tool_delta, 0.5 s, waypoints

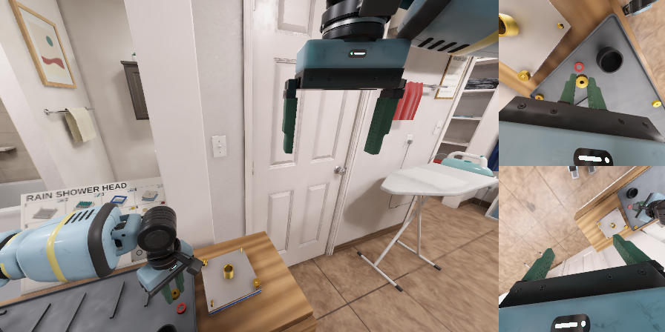R 117 59 235, 0 100 0, -100 0 3, 110. L -192 458 280, 0 100 0, -57 0 -82, 22. Base. Camera 546, 0 36 93, 100 0 0

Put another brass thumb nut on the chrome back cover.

R500500500500500500500 L571447502501500494479
